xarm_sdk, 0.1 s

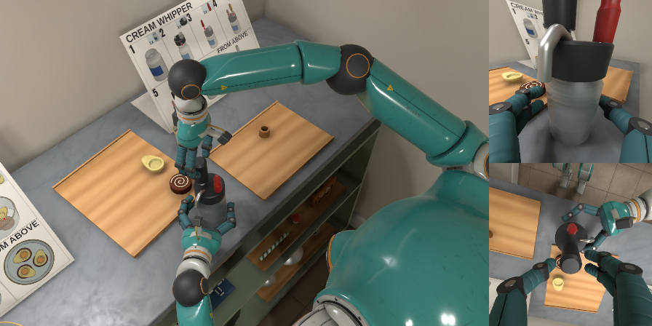R 498 127 204, 1 0 -100, -37 93 0, 42, tips 0 -30 146, 12 29 147, -12 29 147. L 476 127 55, 65 -74 -19, -75 -66 0, 82, tips 0 50 145, 12 -49 147, -12 -49 147. Base. Camera -25 463 963, 47 -42 -78, -67 -74 -1
right.set_servo_cartesian([497.9, 126.7, 203.5, -179.8, 0.3, -158.2])
right.set_gripper_position(283)
right.move_thumb(0.0, -30.2, 146.0)
right.move_index(11.5, 28.8, 146.7)
right.move_middle(-11.5, 29.0, 147.1)
left.set_servo_cartesian([475.8, 127.3, 54.6, 179.8, -79.2, -48.5])
left.set_gripper_position(553)
left.move_thumb(0.0, 50.4, 145.2)
left.move_index(11.5, -48.8, 146.8)
left.move_middle(-11.5, -48.7, 146.7)
base.move(0.0, 0.0, 0.0)

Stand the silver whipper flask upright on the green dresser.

right.set_servo_cartesian([498.0, 126.7, 206.1, -179.8, 0.3, -158.2])
right.set_gripper_position(299)
right.move_thumb(0.0, -32.7, 145.9)
right.move_index(11.5, 31.4, 146.7)
right.move_middle(-11.5, 31.6, 147.1)
left.set_servo_cartesian([475.1, 128.7, 55.7, 179.8, -79.2, -48.3])
left.set_gripper_position(569)
left.move_thumb(0.0, 52.8, 145.3)
left.move_index(11.5, -51.9, 146.8)
left.move_middle(-11.5, -51.9, 146.7)
base.move(-0.1, -0.1, 0.0)
